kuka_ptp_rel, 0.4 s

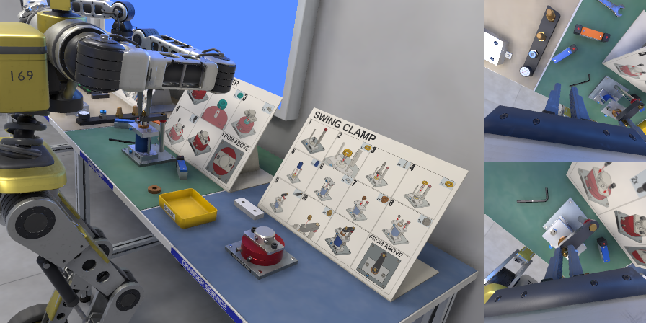R joints 83 -3 -86 103 84 -96 43, 292 94 152, 0 0 -100, 88 -48 0, 12. L joints 128 82 -122 131 -82 92 -113, 311 319 198, 0 0 -100, 34 -94 -1, 19. Torso joints 363. Base. Camera -252 -1067 567, 58 71 -40, 80 -58 12

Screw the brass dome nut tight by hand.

R: PTP_REL {A1 -2.12, A2 -0.04, A3 1.74, A4 -0.31, A5 -1.42, A6 -1.97, A7 45.45}
R: GRIP(0.0)
